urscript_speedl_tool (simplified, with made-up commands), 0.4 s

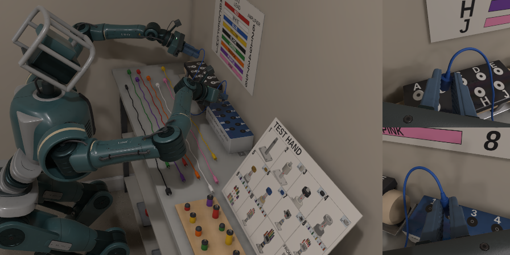R 159 804 1412, 69 44 57, 69 -17 -71, 10. L 61 775 1720, 91 42 -2, -12 20 -97, 16. Base. Camera 951, 3 56 83, 100 -5 0

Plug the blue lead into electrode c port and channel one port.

right: speedl(in_tool([0.007, -0.058, 0.068, -0.27, 0.42, 0.36]), a=5)
right: rq_move(255)
left: speedl(in_tool([0.010, 0.054, 0.061, 0.22, 0.38, -0.39]), a=5)
left: rq_move(254)
set_base([0.000, 0.000, 0.000])
